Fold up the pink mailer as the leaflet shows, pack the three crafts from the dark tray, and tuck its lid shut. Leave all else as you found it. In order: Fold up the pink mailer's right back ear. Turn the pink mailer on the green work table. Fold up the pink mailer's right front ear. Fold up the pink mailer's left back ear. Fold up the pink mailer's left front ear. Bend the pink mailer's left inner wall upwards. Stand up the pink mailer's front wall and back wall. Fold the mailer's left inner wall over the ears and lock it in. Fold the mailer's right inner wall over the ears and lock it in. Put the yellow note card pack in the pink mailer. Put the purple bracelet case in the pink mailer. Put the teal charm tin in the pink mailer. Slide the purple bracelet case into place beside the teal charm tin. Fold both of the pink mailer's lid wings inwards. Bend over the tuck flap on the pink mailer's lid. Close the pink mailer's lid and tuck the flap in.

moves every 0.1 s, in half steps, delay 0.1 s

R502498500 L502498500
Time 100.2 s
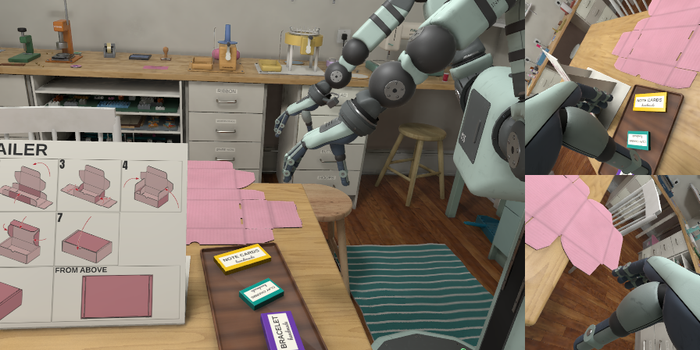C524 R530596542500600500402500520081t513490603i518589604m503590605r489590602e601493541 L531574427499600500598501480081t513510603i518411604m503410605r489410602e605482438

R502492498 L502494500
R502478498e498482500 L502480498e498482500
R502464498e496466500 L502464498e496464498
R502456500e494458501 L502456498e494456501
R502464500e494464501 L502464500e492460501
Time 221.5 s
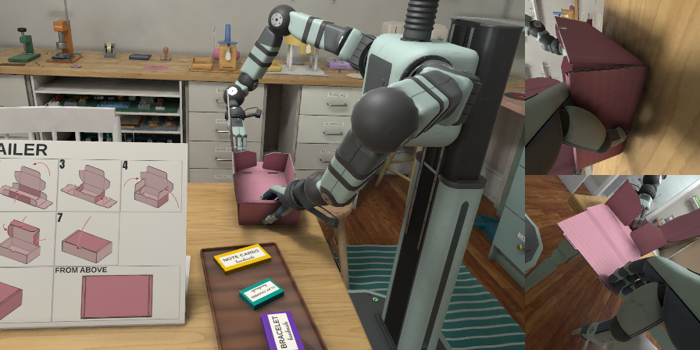C524 R492624569501598482517482403062t512502604i518576605m503576605r490577602e520525600 L511625474442581503512513402006t511469604i517452604m503449604r490451602e547539398

L501536494
L501536492496502502500
hold
hold
R500498498
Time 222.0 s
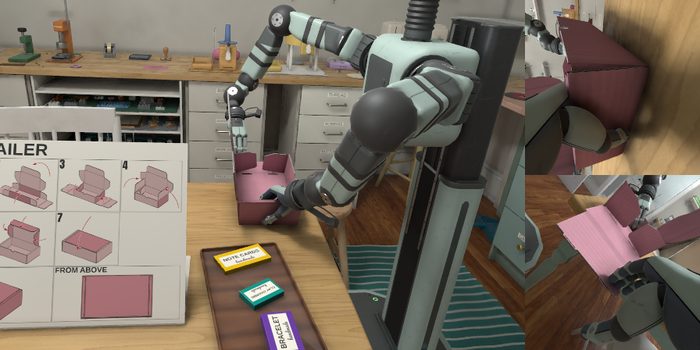C524 R492624569501598482517482403062t512502604i518576605m504576605r490577602e520525600 L511625474442581504512513402007t511471604i517453603m503449604r490452601e547539399

R505498506 L501534492492502503500
R512498521 L501534492486502503500
R519498534 L501534492482502502500
R521498538 L501534492480502502500
R517498531 L501532490482502502500
R497500492 L500500498502500500500
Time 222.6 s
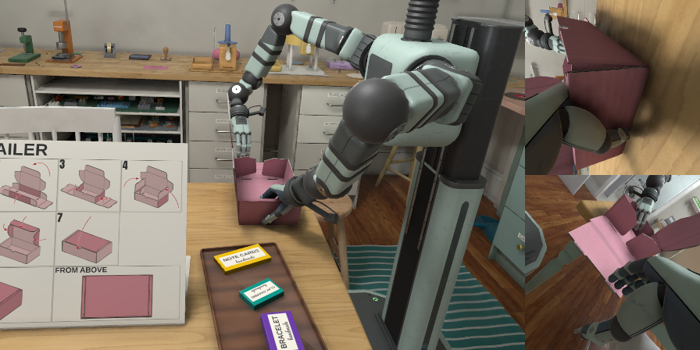C524 R495624575501598482517482403062t512502604i518576605m504576605r490577602e522524603 L511625475443582496513504401007t511471604i517454603m503449604r490452601e544536402

L500500496
hold
hold
R504498502 Lt502490497i500504499
R502500498 Lt502488497i499505499m500501500
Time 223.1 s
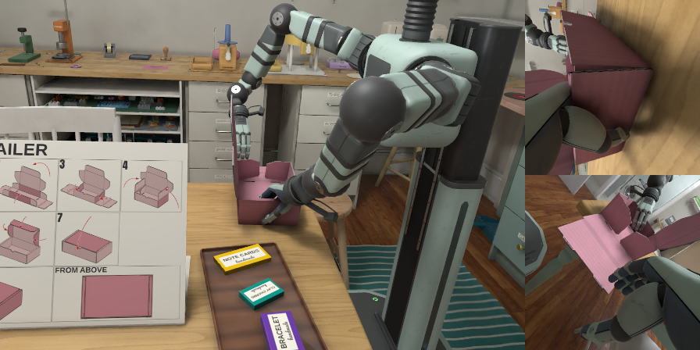C524 R495624574501598483517483403062t512502604i518576605m504576605r490577602e522524603 L511625474444582497513505401006t511470604i518452604m503449604r489450602e544536401

R504498474498502500500 L500506496496500502500t504480492i499509497m500503499r500504499
R505494445496504498500 L497506492490498501500t505475488i499512495m500505498
R506492431494506499500 L495506488490496501500t505475488r501505498
R506494431494506499500 L491506485496494502500t504475488i500514494m501505498r501506498
R506494431494506499500 L490506483498494502500r501505498
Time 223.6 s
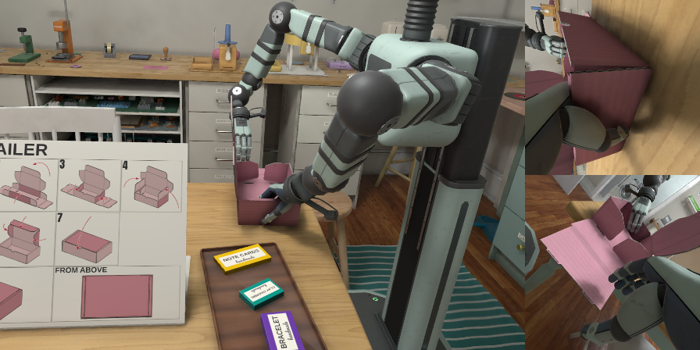C524 R495623565502598480515480403062t512502604i518576605m504576605r490577602e520522600 L510625474444582492514500401004t511468604i517452604m503451604r489450602e543534403

R508494431496506498500 L492508481498494502500
R508494429494506499500 L494508482498494500500
R506494433494506499500 L495510484
R504496457 L497510488498498500500
R502498482 L499508492498498500500
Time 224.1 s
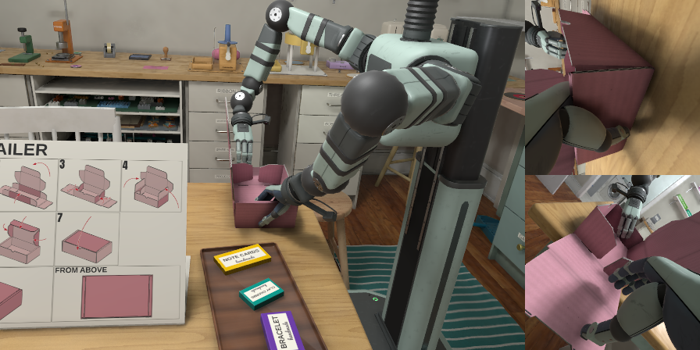C524 R497622547502597475509474404062t512502604i518576605m504576605r490577602e518521594 L508625471444582490519501402004t512469604i519453604m504451604r490451602e544534402

hold
hold
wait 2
R502500502
hold
hold
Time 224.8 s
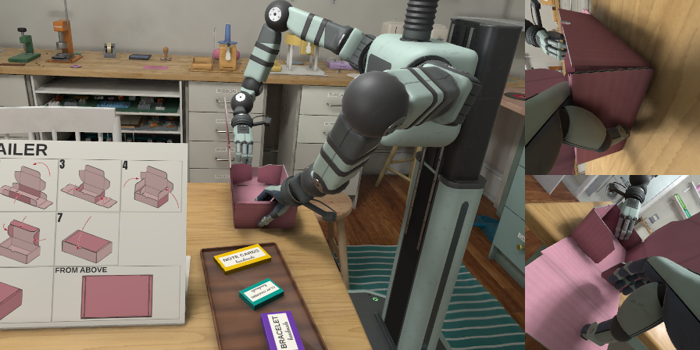C524 R497622545502597474509474404062t512502604i518576605m504576605r490577602e517521594 L508624470443582489519501402004t512469604i519453604m504451604r490451602e544534401

hold
R510500473502502500500
R517500446504504500500
R515498438
R509498447 Lm500503499
R503500470
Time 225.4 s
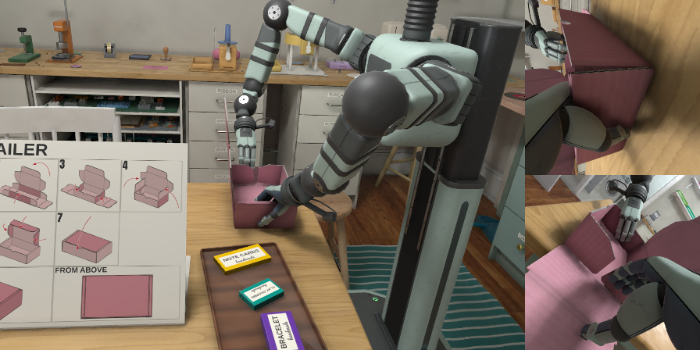C524 R500622537502597476507476403062t512502604i518576605m504576605r490577602e516520589 L508624470443582489519501402004t512469604i519453604m504451604r490451602e544534401

R502500496
R500498542492500501500
R499496582482500500500
R499498604478500500500
R497500609478500500500
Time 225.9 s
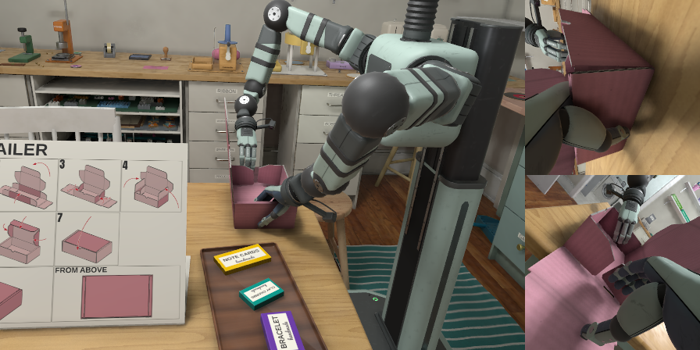C524 R500621541502595470507470405062t512502604i518576605m504576605r490577602e517522594 L508624470443582490519501402004t512469604i519453604m504451604r490451602e544534401

R499508604480500498500 Li497514494
R501518602480500498500
R501536584482500500500 L500508496
R502552568484500499500
R502560544486500499500
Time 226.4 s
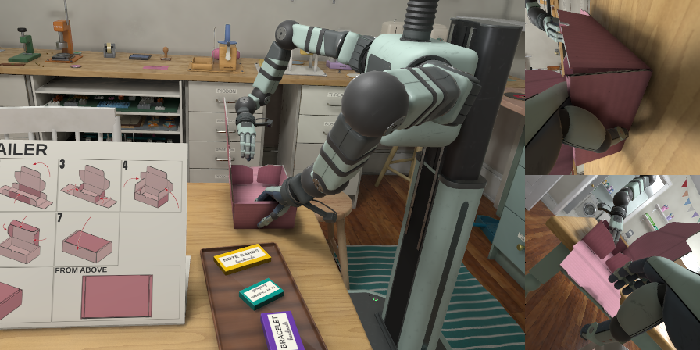C524 R499625567503588452506452412062t512502604i518576605m504576605r490577602e527539614 L509625470444582489519500402004t510469604i514453604m504451604r490451602e544534401

R502564520486500499500
R502568500488500499500
R502560496490500499500
R502534496
R502510496498502500500
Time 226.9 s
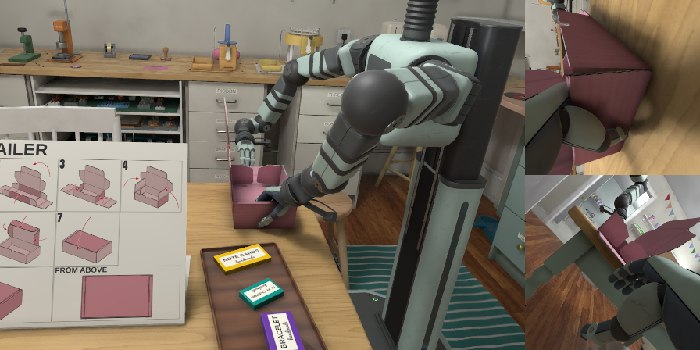C524 R500641572505581442506442419062t512502604i518576605m504576605r490577602e536569615 L509625470444582489519500402004t510469604i514453604m504451604r490451602e544534402

hold
hold
hold
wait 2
R500498496
hold
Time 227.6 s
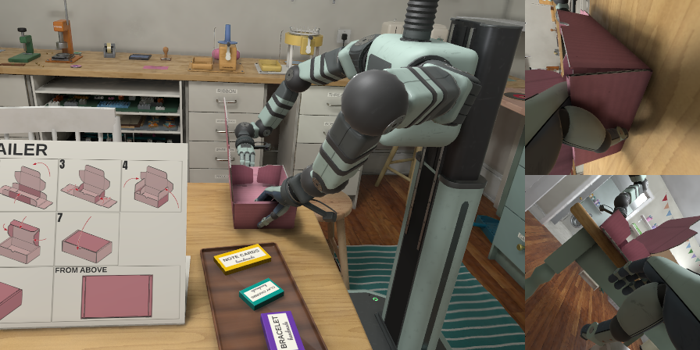C524 R500643572504581441506441419062t512502604i518576605m504576605r490577602e537571615 L509625470444582489519500402004t510469604i514453604m504451604r490451602e544534402

R502498498 Li503515493
hold
hold
R502494480498500500500 L504512496i496511495m499502500
R502486454494500501500 L503516494
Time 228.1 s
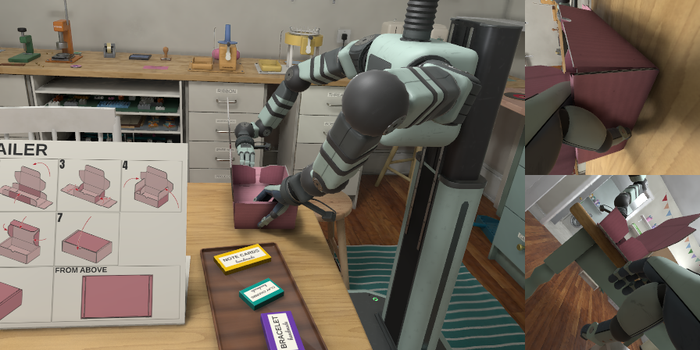C524 R500643572504581441506441420062t512502604i518576605m504576605r490577602e537571615 L508624470443582489520501402004t513471604i522456603m504452604r490452602e544534401

R502464450494498501500 L501516494
R501442468
R502424474e479408514 L502514496t504472487i498510496m501504497r500502499
R505412467
R508408453m499501500
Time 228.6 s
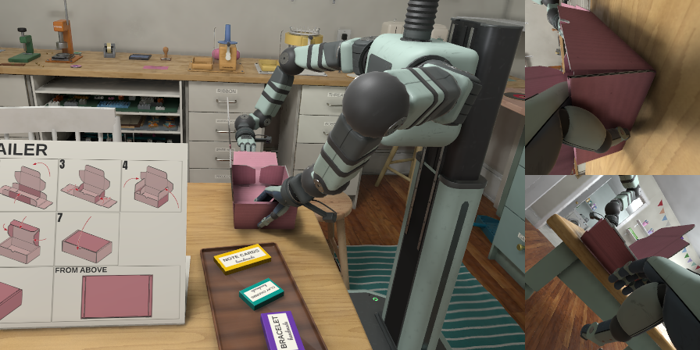C524 R500629562504579439506439421062t512502604i518576605m504576605r490577602e531557615 L508625470443582489520501402004t511470604i519455603m503452604r490451602e544534401

R507414441
R508424429498500500500
R509440421
R509458419
R509472417
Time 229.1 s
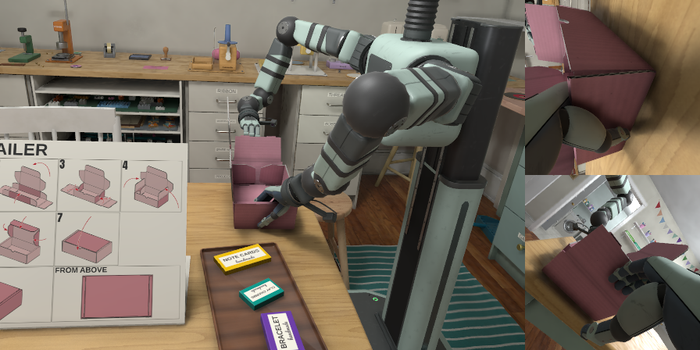C524 R502610545504579438506438422062t512502604i518576605m503576605r490577602e527534612 L508625470443582489520501402004t511470604i519455603m504452603r490451601e544534401

R507486419502500500500m501501500
R507496425504500500500
R506510433506500499500
R507524441508500499500i500503500
R506524459i500504500
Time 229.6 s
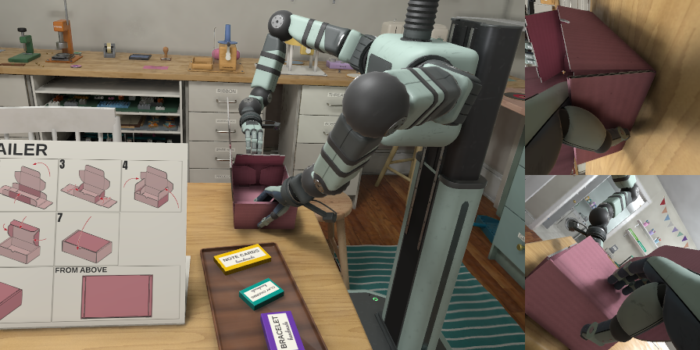C524 R504609526504581441506441420061t512502604i517575605m504576605r490577602e520529602 L508625470443582489520501402004t511470604i519455603m504452603r490451601e544534401

R502514482i500501500
hold
R500500500
Rm499501501
hold
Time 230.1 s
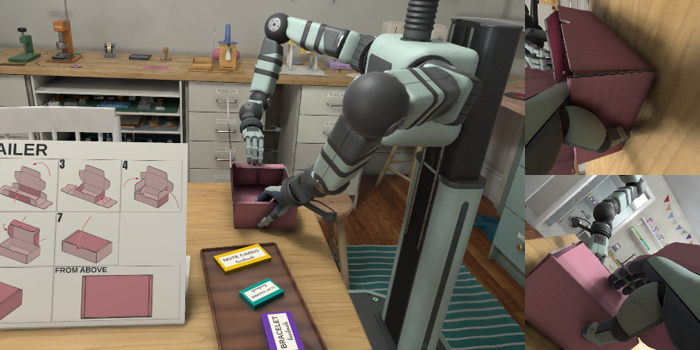C524 R505612522504581442506442419063t512502604i518577605m504577605r490577602e517531598 L508625470443582489520501402004t511470604i519455603m504452603r490451601e544534401

Rt500502500r500499500
R497508494506500501500t500505500i500496500m500496500r500495500
R491518487514500503500t500506500i500495500r500494500
R491522487522502502500t500506500i500495500m500495500r500494500
R495520490526502502500t500506500i500495500m500495500r500495500
R500518496528500502500t500502500i500499500m500500499r500498500
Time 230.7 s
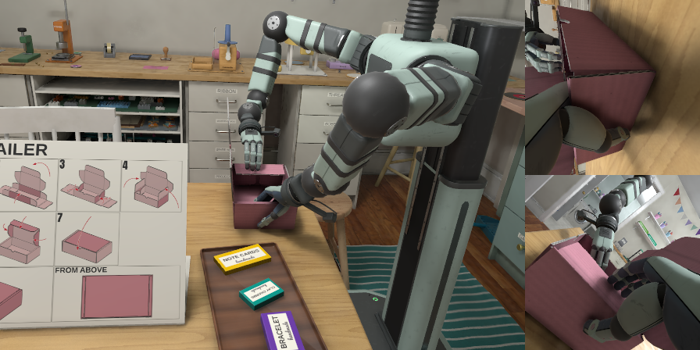C524 R504614521503586450506449414054t513507604i518573605m503575605r490571602e516528594 L508625470443582489520501402004t511470604i519455603m504452603r490451601e544534401

R500516498528500502500t501507500i500497500m500499500
R500516500528500502500t501508500i500495500m500498500r500499500
R500514500526500502500t500507500r500497500
R502514500524500500500t500505500i500494500m500497500e497478470
R502514502520500500500t500505500i500495500m500497500r500496500
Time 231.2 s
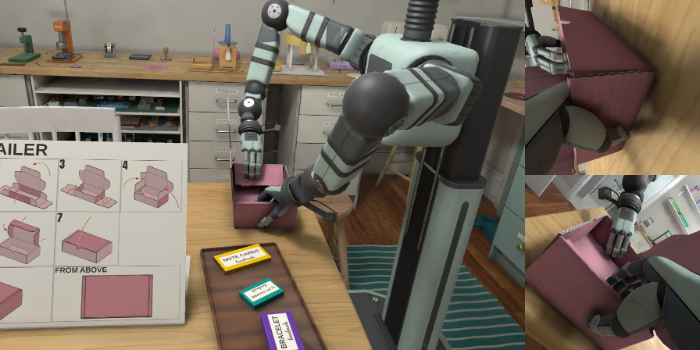C524 R503619521501596472507472404044t513514604i518569605m503571605r490568602e514519585 L508625470443582489520501402004t511470604i519455603m504452603r490451601e544534401

R500512502518500500500t500505500i500495500m500497500
R500510504516500501500t500505499i500495499m500497499r500496500
R500508504514500501500t500505499i500495499m500496499r500499500
R501508506512500501500i500495500m500497500r500499500
R501506506510500499500r500499500
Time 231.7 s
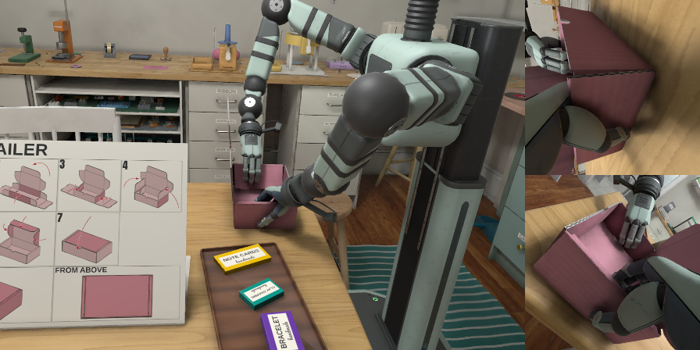C524 R503621522500599487507487401034t513519604i518564605m503567605r490564602e514515579 L508625470443582489520501402004t511470604i519455603m504452603r490451601e544534401

R501504506508500499500t500504500m500498500
R501502506i500496500m500498500
R501502506t500504500m500497500
R501504506t500505499i500494499m500497500
R501506506t500506499i500493499m500496500
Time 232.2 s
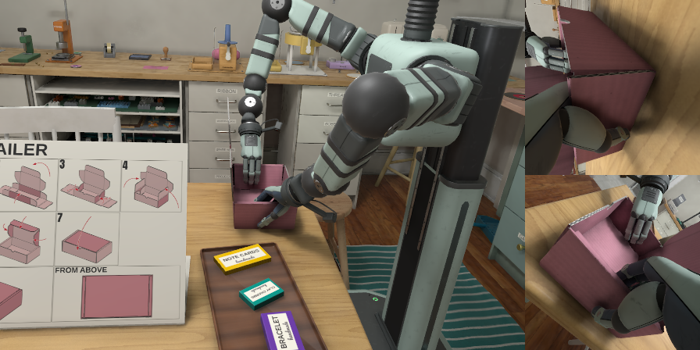C524 R503622524500600493507493400026t513524604i518562605m504563605r490563602e514513576 L508625470443582489520501402004t511470604i519455603m504452603r490451601e544534401

R501506506t500506499i500492499m500496500r500499500
Rt501506498m500496499
Rt501507498i499491498m500496499
Rt501508498i499490498m500495499r500499500
Rt501509497
Rt501510497i500489498r500498500
Rt501511496
Rt501512496i500488497m500494498
Rt501513495r500498500
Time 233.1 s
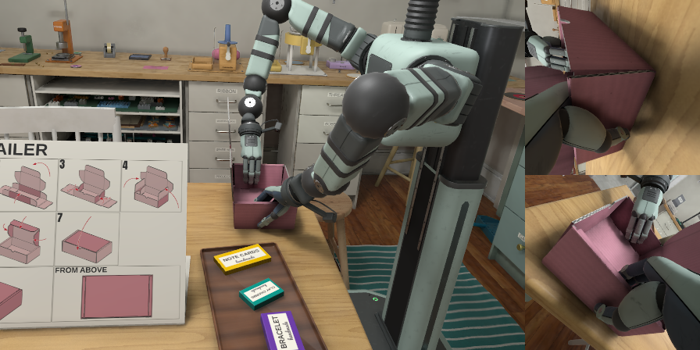C524 R503622524500600492507492401020t513528603i518560605m503561605r490561602e514514577 L508625470443582489520501402004t511470604i519455603m504452603r490451601e544534401

Rt501514495i499487497
Rt502515494r500498500
Rt502516494i499486496m500494498r500497500
hold
Rt502517493i500485496m500493498r500497499
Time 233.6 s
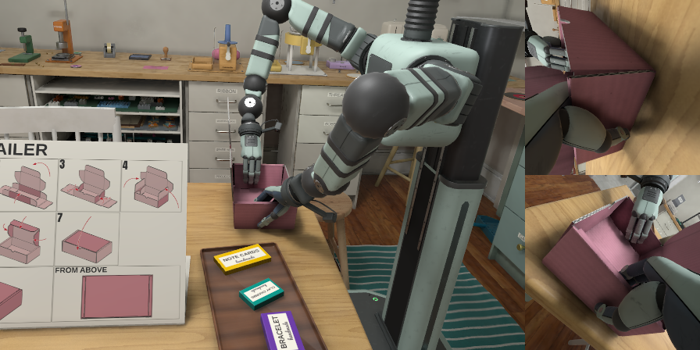C524 R503622524500600492507492401019t513529603i517559605m503560605r490560602e514514577 L508625470443582489520501402004t511470604i519455603m504452603r490451601e544534401

Rt502519492i500484496m500492498r500496499
Rt502520492i500484496
Rt502521491m501493499
Rt503522490i499485495r500497500
Rt503522489i499486495m500494499
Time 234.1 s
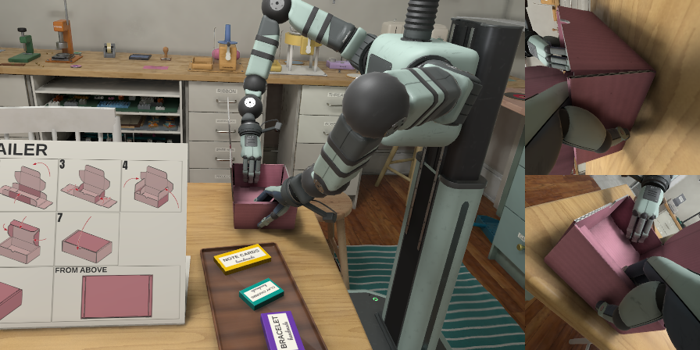C524 R503623525500600493507493400010t513532602i518553604m503555604r490556601e514514577 L508625470443582489520501402004t511470604i519455603m504452603r490451601e544534401

Rt503523489i499485495r500497500
R504504498497498514500t503524488m500494498r500497499
R508506497493496535500t503524488i500486495m500495498r500497499
R508506497490496549500
R510506497489496555500i500485494m500495498r500498500
